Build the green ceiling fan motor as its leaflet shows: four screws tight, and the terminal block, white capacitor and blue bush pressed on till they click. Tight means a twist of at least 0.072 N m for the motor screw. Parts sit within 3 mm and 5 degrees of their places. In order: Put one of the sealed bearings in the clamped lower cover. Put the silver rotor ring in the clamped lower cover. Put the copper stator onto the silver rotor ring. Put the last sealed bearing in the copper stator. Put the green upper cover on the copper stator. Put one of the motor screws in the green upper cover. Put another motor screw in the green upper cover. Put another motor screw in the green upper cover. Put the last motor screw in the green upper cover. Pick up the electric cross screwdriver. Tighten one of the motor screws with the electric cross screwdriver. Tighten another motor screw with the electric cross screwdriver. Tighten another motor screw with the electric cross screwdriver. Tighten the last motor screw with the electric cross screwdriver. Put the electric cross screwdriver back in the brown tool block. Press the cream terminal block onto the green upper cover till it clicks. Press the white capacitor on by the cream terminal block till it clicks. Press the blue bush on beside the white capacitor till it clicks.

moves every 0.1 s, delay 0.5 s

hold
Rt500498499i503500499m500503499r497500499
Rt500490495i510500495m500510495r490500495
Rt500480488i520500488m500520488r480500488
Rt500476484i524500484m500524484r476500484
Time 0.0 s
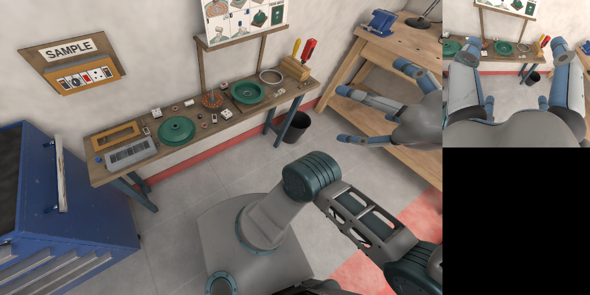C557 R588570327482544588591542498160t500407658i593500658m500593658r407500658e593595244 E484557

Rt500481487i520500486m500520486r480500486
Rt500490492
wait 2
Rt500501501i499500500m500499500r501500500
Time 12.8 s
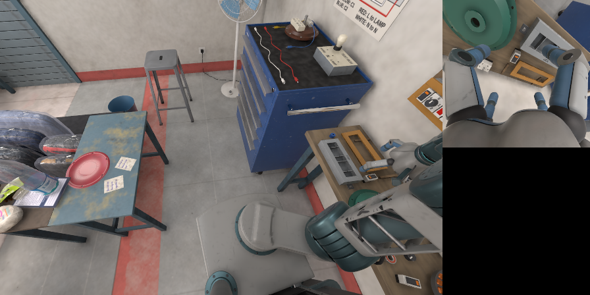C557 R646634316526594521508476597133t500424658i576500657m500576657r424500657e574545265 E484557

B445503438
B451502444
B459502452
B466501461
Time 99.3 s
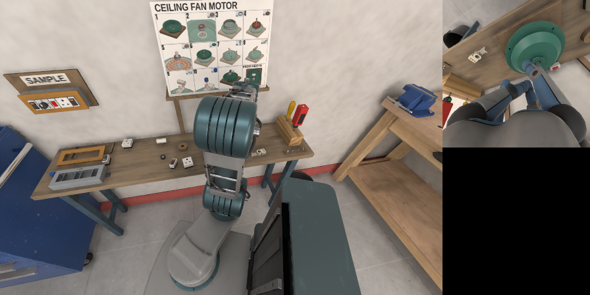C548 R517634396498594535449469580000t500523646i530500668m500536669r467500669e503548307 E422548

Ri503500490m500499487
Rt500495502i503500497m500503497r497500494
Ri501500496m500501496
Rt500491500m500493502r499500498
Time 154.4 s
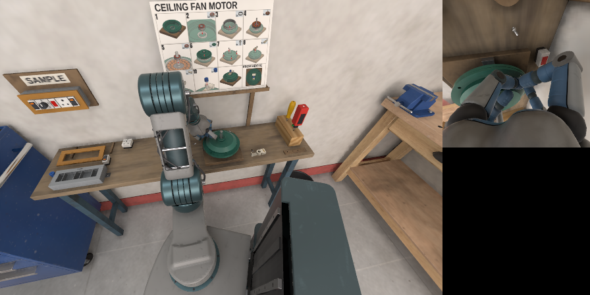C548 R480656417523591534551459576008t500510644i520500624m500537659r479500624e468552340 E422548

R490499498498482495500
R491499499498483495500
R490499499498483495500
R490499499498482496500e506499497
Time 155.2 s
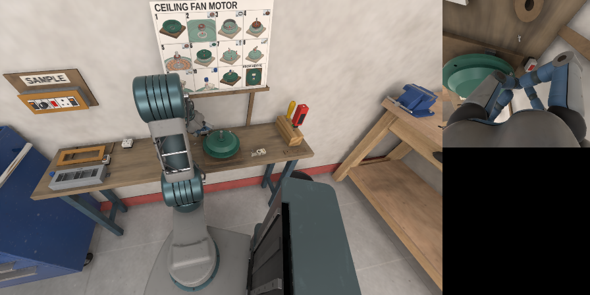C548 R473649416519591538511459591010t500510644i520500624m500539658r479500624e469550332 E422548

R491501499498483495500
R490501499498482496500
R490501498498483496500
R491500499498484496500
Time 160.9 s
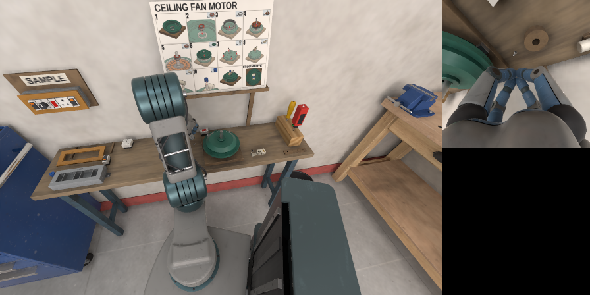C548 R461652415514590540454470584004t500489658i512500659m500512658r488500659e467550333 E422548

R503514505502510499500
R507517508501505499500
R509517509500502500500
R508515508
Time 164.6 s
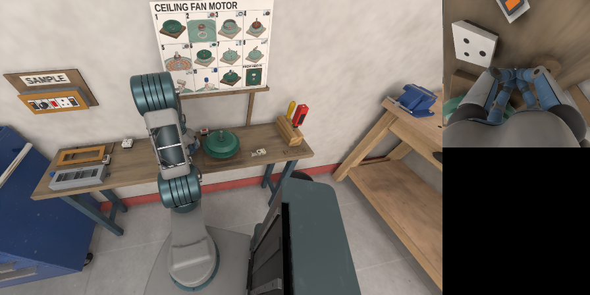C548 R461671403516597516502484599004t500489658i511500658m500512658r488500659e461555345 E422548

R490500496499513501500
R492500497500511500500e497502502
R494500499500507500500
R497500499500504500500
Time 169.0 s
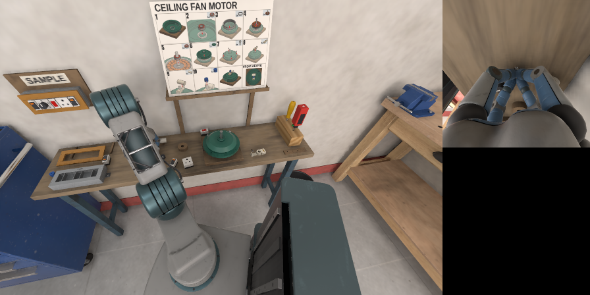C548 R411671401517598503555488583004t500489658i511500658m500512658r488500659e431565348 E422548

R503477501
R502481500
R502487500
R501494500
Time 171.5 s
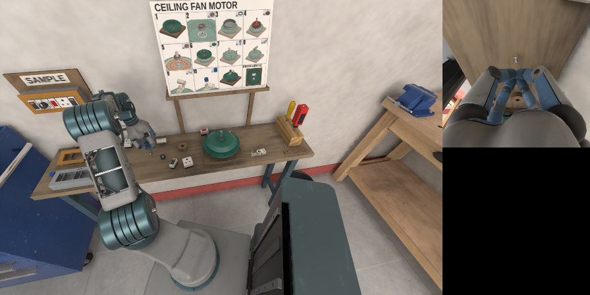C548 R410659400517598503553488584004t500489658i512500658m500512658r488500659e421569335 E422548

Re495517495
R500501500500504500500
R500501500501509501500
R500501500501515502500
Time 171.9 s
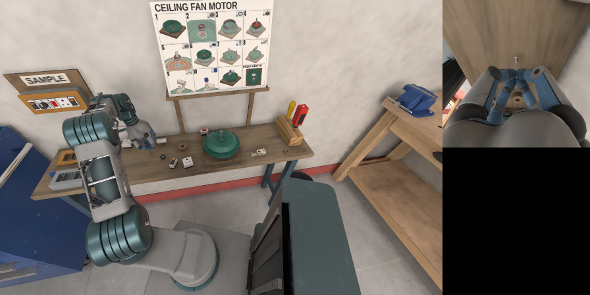C548 R410659400517599504553488584004t500489658i512500658m500512658r488500659e418575333 E422548

R499500499501520503500
R499499500501525504500
R500500501502529504500
R499500500502531505500
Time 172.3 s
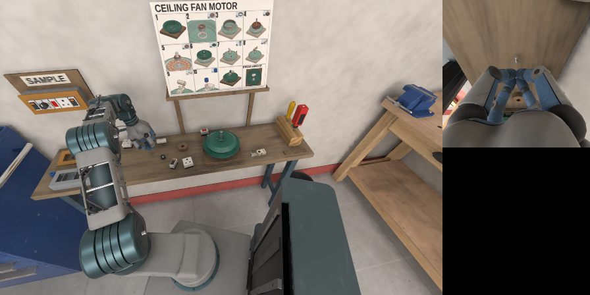C548 R410660400517599503556488582004t500489658i512500658m500512658r488500659e416582331 E422548

R499500499502532505500
R499500499502532505500
R499500500502532505500
R499500500502532505500
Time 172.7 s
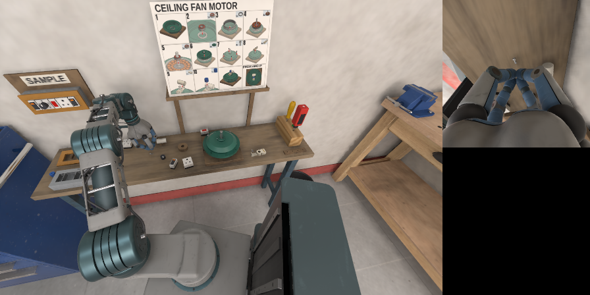C548 R409660400513599500579490560004t500489658i512500658m500512658r488500659e417585332 E422548

R500500500502533504500
R499501499501533503500
R498501499500532501500
R498501500500532500500
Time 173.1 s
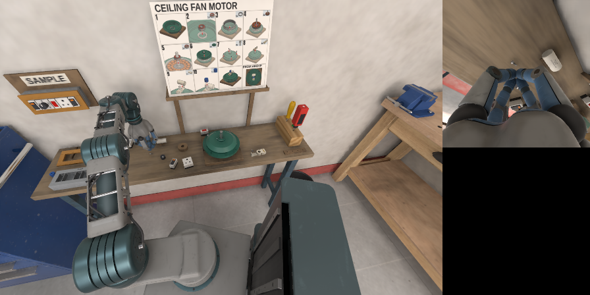C548 R409660400506600499598495519004t500489658i512500658m500512658r488500659e419592331 E422548

R498500500500532500500
R498500499500532500500
R499500499500532500500
R499500500500532499500
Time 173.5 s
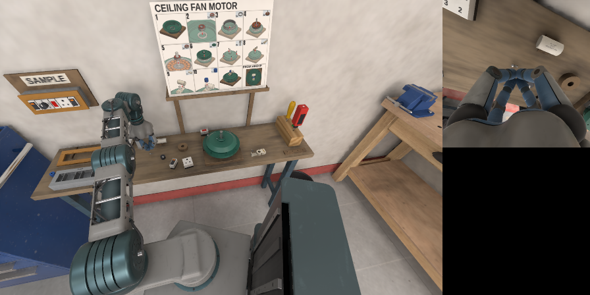C548 R408660400500600500596500471004t500489658i512500658m500512658r488500659e420603331 E422548

R499500500499531499500
R499500500499527500500
R499500499500522500500
R499500499500517500500
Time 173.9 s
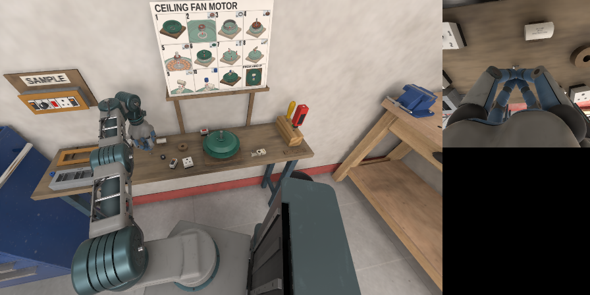C548 R407660399500600500572500431004t500489658i512500658m500512658r488500659e417604332 E422548

R499500500500512500500
R500500501500508500500
R500500500500505499500
hold
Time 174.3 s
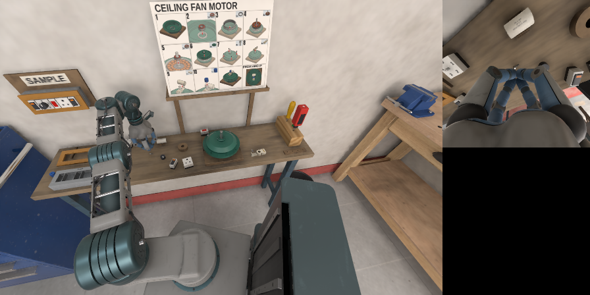C548 R407660399500600500538500407004t500489658i512500658m500512658r488500659e415604334 E422548

hold
hold
Rt500497501i504500502m500502501r497500501
Rt500477506i524500507m500522506r470500507
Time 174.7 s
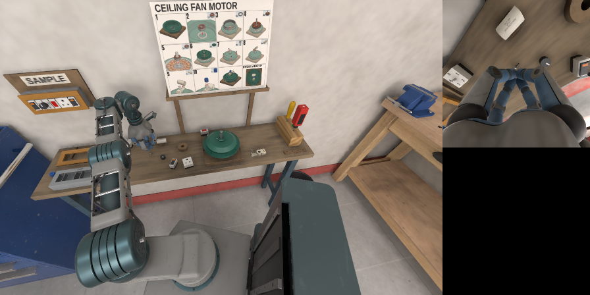C548 R407660399500600500522500402004t500489658i512500658m500512658r488500659e415604335 E422548

Rt500453508i569500504m500552507r427500502
Rt500430500i597500486m500571500r405500486
Rt500445495i585500476m500563493r422500479
Rt500463491i552500476m500539491
hold
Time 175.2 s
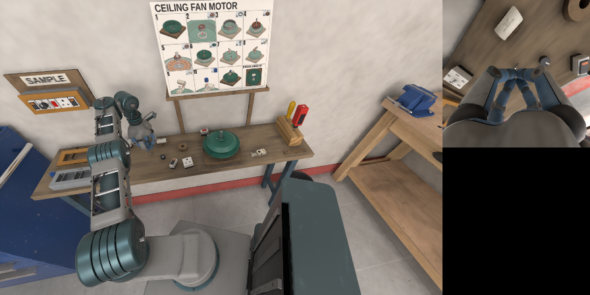C548 R407660399500600500521500402007t500487659i513500659m500513659r486500659e414604335 E422548

Ri510500492r491500493
Ri506500495r493500494
Rt500511500m500489500r492500493
hold
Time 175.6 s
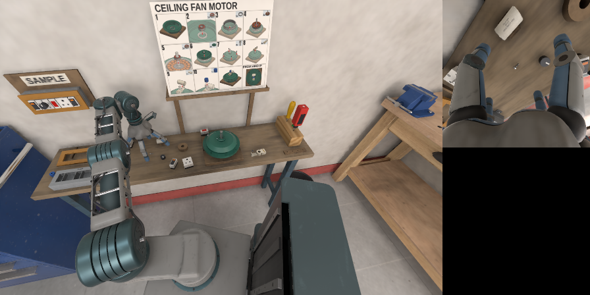C548 R407660399500600500521500402147t500417662i607500651m500583662r393500652e414604335 E422548

Rt500511500i501500499m500489500
Rt500510499m500490499
Rt500510499m500490499
Rt500511500m500489500
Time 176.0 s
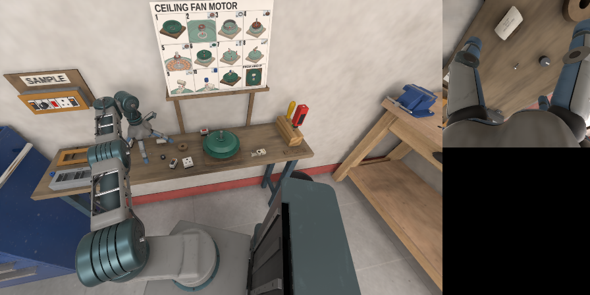C548 R407660399500600500521500402160t500407658i623500639m500593658r380500642e414604335 E422548

Rt500512500m500488500
Rt500512500m500488500
Rt500511500m500489500
Rt500512500m500488500
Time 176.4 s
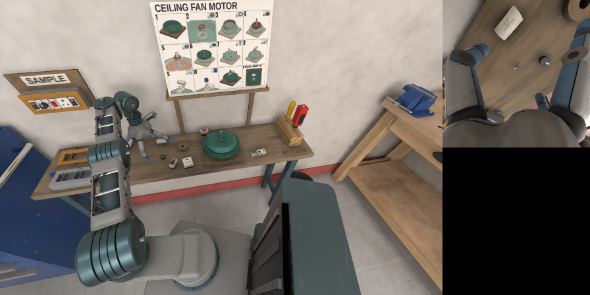C548 R407660399500600500521500402136t500423658i624500638m500578658r376500638e414604335 E422548

Rt500512500m500488500
Rt500512500m500488500
Rt500512489m500488497
Rt500512479m500488487
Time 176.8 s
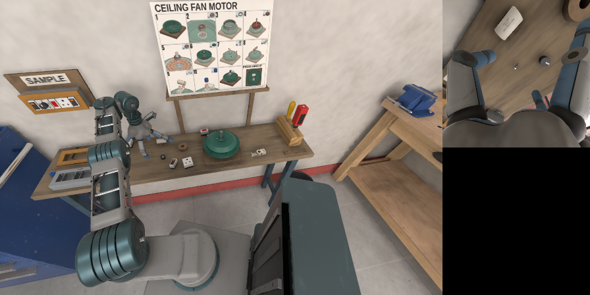C548 R407660399500600500521500402108t500438657i624500638m500564658r376500638e414604335 E422548

Rt500513472m500488480
Rt500511480m500487473
Rt500511489m500489480
Rt500510497m500489488
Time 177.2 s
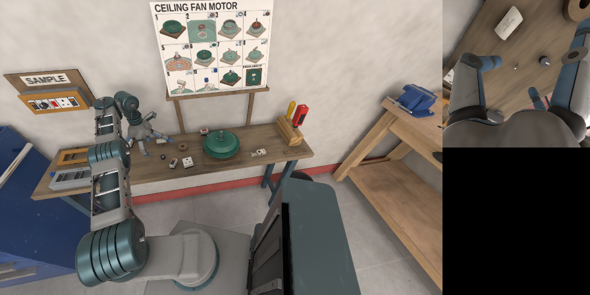C548 R407660399500600500521500402080t500452657i624500638m500551658r376500638e414604335 E422548

Rt500508499m500491495
Rt500505500
Rt500504500m500494499
Rm500495500
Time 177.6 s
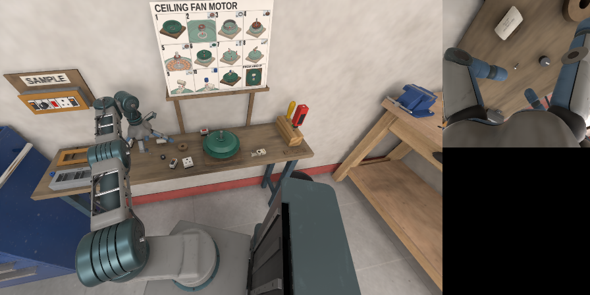C548 R407660399500600500521500402047t500469629i624500638m500535635r376500638e414604335 E422548

Rm500495500
Rt500503498i499500501m500496497r501500501
Rt500501500i500500499m500499500r500500499
Ri500500499m500500501r500500499
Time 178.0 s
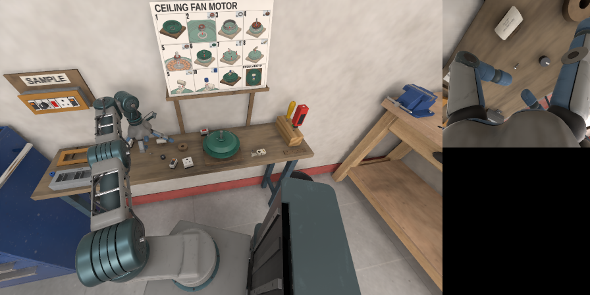C548 R407660399500600500521500402028t500478627i624500638m500525627r376500638e414604335 E422548

Rt500499501i501500499r499500499
Rm500500501
Rr500500501
R500501500
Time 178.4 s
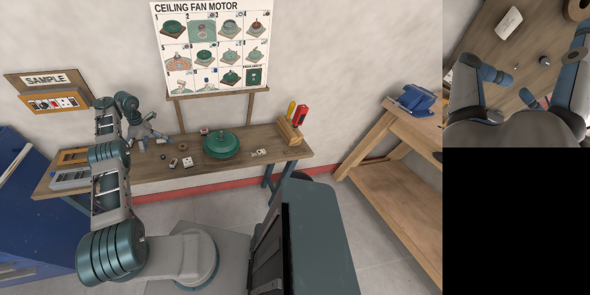C548 R407660399500600500521500402019t500481627i624500638m500520626r376500638e414604335 E422548

R500509500
R500516500
R500516500
R500511500
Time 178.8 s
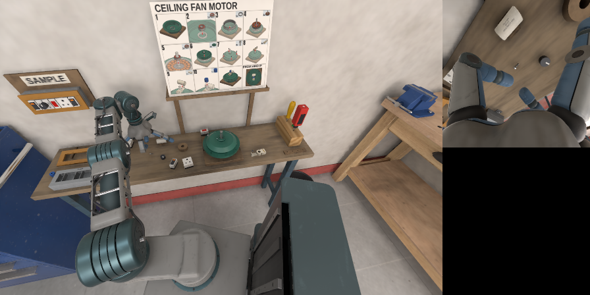C548 R407660399500600500521500402020t500481627i625500637m500520628r375500637e414604335 E422548

R500506499
hold
hold
hold
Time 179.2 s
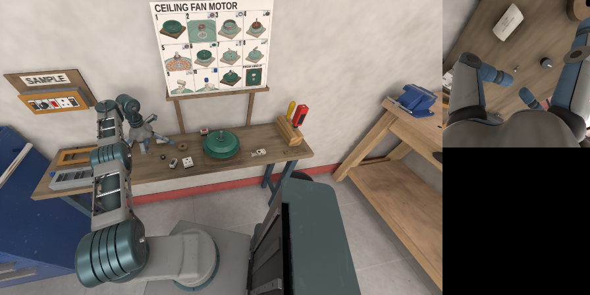C548 R407664399500600500521500402020t500481627i625500637m500520628r376500638e414607335 E422548

hold
R499506500
R498513500500499500500
R497517500
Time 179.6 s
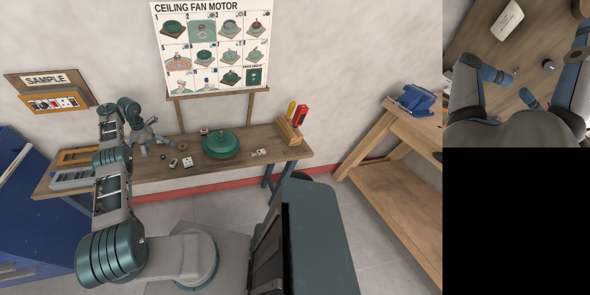C548 R407667399500600500521500402020t500481627i625500637m500520628r376500638e414610335 E422548

R497515500500499500500
R498512500
R498508500
R499504500
hold
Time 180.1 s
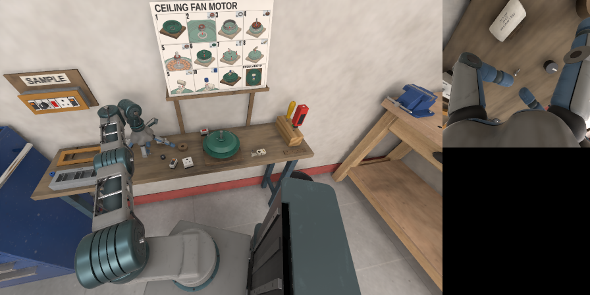C548 R406670399500600500522500402020t500481627i625500637m500520628r376500638e414613335 E422548

hold
hold
hold
hold
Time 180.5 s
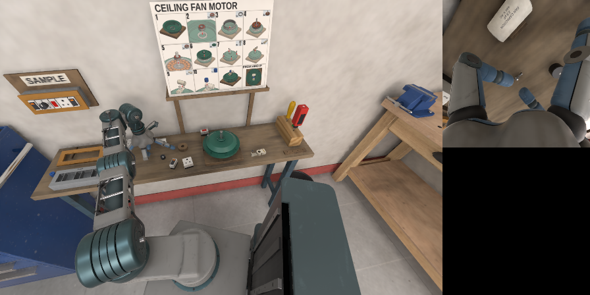C548 R405674399501600500522500403020t500481627i625500637m500520628r376500638e413618335 E422548

Re503500495
hold
Re507501491
R500503500500499501500
R501508499500498501500
R501511501e509511494
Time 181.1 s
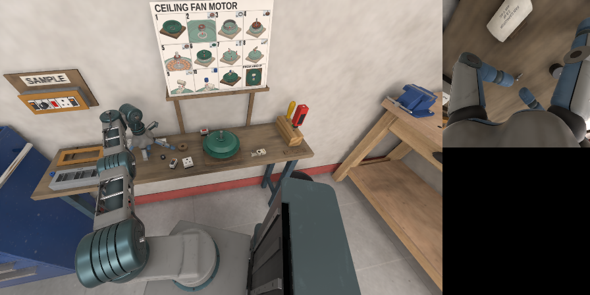C548 R405675399500600500522500402020t500481627i625500637m500520628r376500638e413618335 E422548

R501509502e516507490
R501505499501500500500e516505490
R500506499i499500501r501500501e511506493
R499506499e505506497
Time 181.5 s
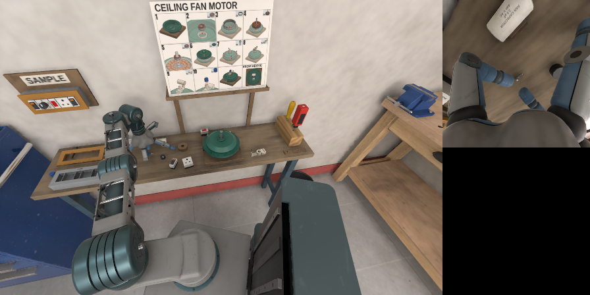C548 R405675399500600500523500403020t500481627i625500637m500520628r376500638e415618333 E422548

Ri497500502e502504498
Ri496500503r503500503
Ri496500504
Ri497500503
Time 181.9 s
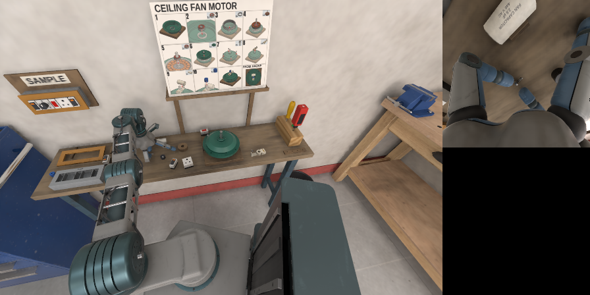C548 R405678399500600500524500403020t500481627i626500636m500520628r374500636e420621330 E422548

Rt500505500i497500504m500495500
Ri497500503r502500502
Rt500505500i497500503m500495500
Rt500505500m500495500
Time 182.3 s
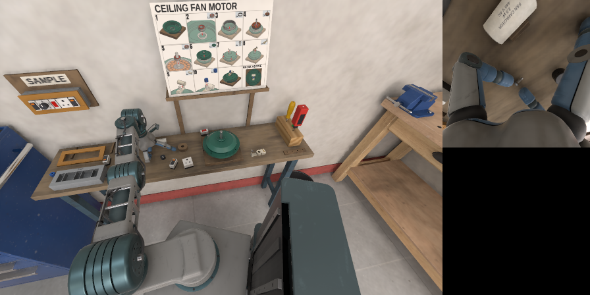C548 R405678399500600500524500403020t500481627i626500635m500520628r374500636e422623330 E422548

Rt500505500m500495500
Rt500505500m500495500
Rt500505500m500495500
Rt500505500m500495500
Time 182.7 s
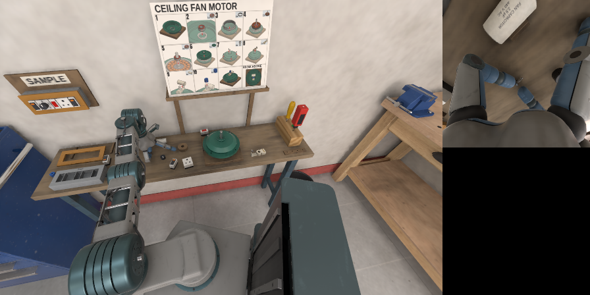C548 R405678399500600500524500403012t500485627i627500635m500516628r373500636e422623330 E422548

Rt500500499m500499499
Rt500501497i495500505m500496495r505500504
Ri493500507r507500507
Rt500503498m500496496r506500506
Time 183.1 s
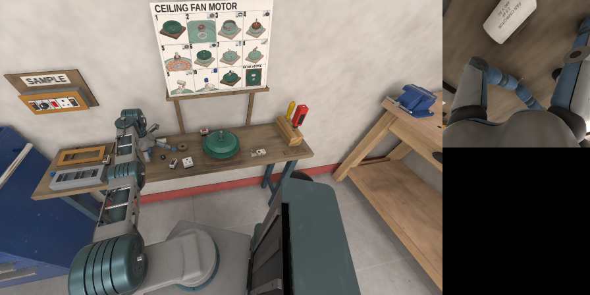C548 R405678399500600501524501403001t500491628i627500635m500511628r373500636e422623330 E422548

hold
Ri493500507r507500506
Rr507500507
hold
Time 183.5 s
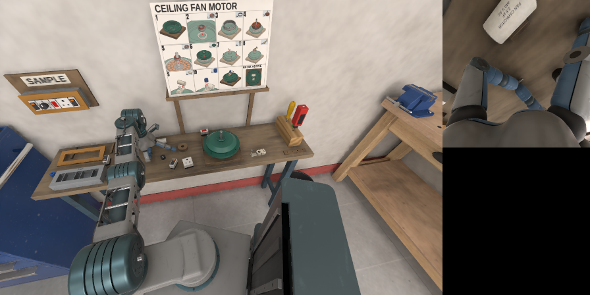C548 R405678399500600501524501403001t500491627i627500636m500510628r373500635e422622330 E422548

Rr506500506
Rt500502498r507500507
R500504499
R500501499
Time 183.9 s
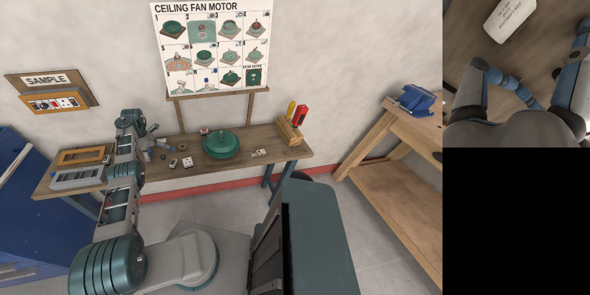C548 R405678400500600501524501403000t500491628i626500636m500511628r374500636e422622330 E422548

R500499500i493500507r507500507
R500497500i493500507r507500507
R500495500i492500506r508500506
R500494500i492500506r508500506
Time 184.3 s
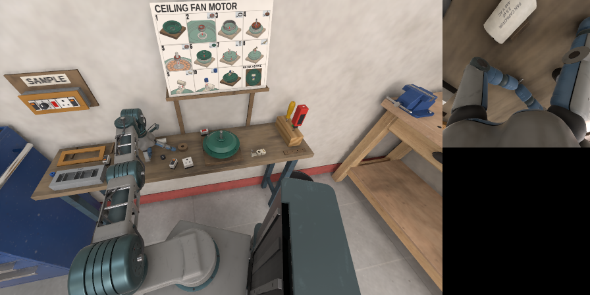C548 R405678400500600501524501403000t500491628i625500637m500511628r374500636e422622330 E422548

R500493500i493500505r507500505
R500493500i493500505m500495496r507500505
R500495500i493500505r507500505
Ri493500505r507500505
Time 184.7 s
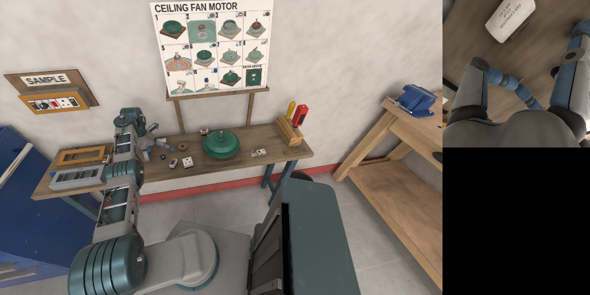C548 R405677399500600500524500403000t500491628i620500642m500511628r379500641e422620329 E422548

Ri494500504r507500504
hold
Ri499500500
Ri501500499r497500498
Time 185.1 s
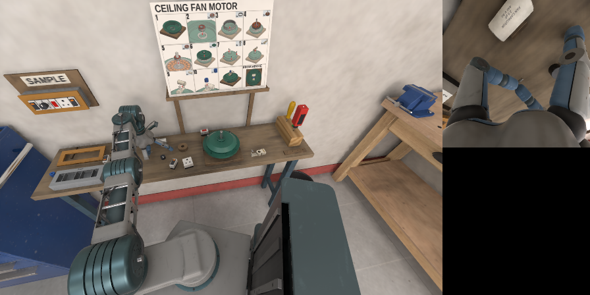C548 R405674399500600500524500403000t500491628i612500648m500511628r388500648e421617329 E422548

Ri503500498
Ri504500498r496500498
Ri504500498r496500498
Ri504500498r496500497
Ri501500499r496500497
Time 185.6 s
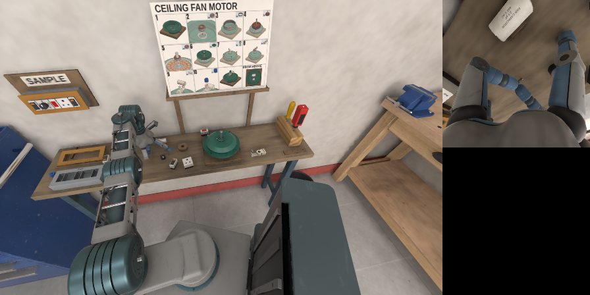C548 R405674399500600500524500403000t500491628i605500652m500510628r396500652e421616329 E422548

Ri501500499r496500497
Ri501500499r496500497
hold
hold
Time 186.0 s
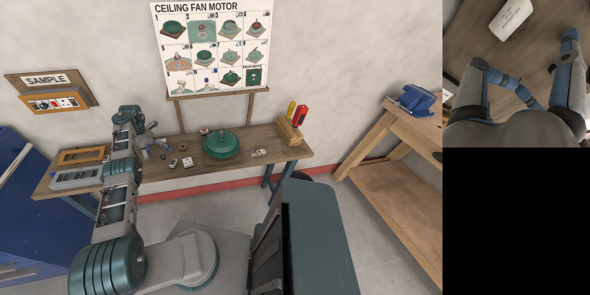C548 R405674399500600500524500403000t500491628i610500650m500510628r391500650e421616329 E422548

R500495499500496500500e496499500
R500489497500491500500
R500483495500486500500
R501480494500483500500
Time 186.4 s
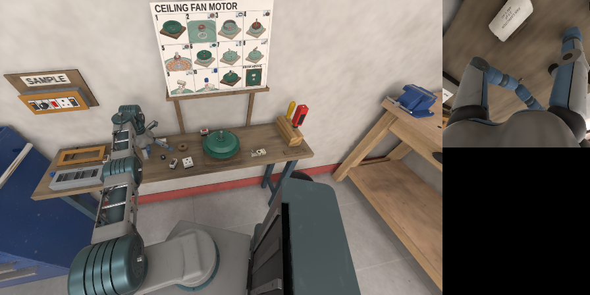C548 R405674399500600500524500403000t500491628i611500649m500510628r386500646e421616329 E422548

R502479494499481500500
R502480494499481500500
R504484494500481500500
R505488494500481500500
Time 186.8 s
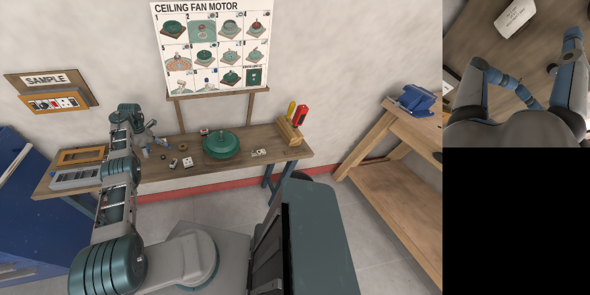C548 R405671398500600500532500405000t500491628i611500648m500510628r385500645e421615329 E422548

R506490494500481500500
R507491495500481500500
R507491495500481500500
R506491494499481500500
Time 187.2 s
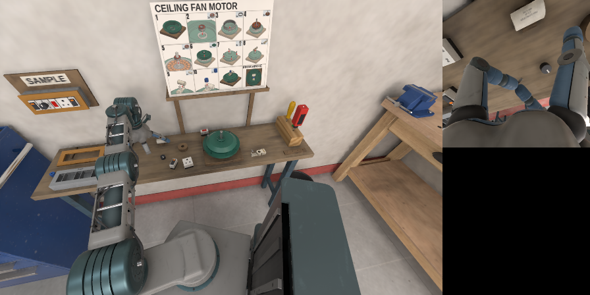C548 R406662396500600500556500417000t500491628i612500648m500510628r385500645e422607327 E422548

R506491494499482500500
R506491495500482500500
R506491495500481500500
R506491495500481500500
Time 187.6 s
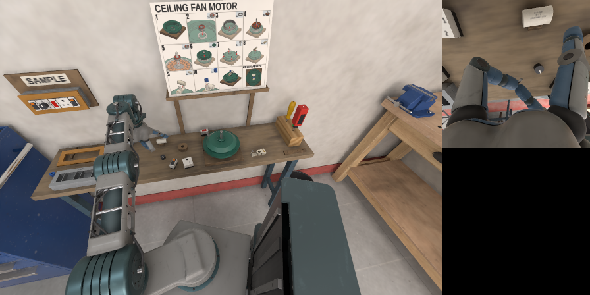C548 R409658394500600500577500436000t500491628i612500648m500510628r385500645e425603324 E422548

R506491494500481500500
R508492495500481500500
R509494496499481500500e501455493
R509495498499481500500e500454494
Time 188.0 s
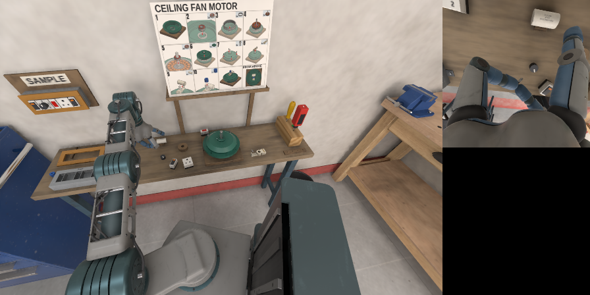C548 R411654391500600500591500460000t500491628i612500648m500510628r385500645e427601322 E422548

R510494497500481500500
R511494497500481500500
R510495497500481500500
R510496498500481500500
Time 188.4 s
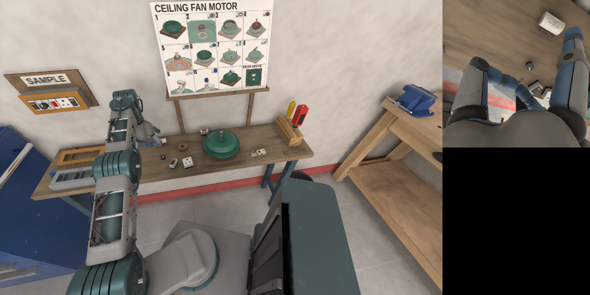C548 R414651389500600500599500487000t500491628i612500648m500510628r385500645e430597320 E422548

R510496498500481500500
R511495498500482500500
R510495498500481500500
R510495498500481500500
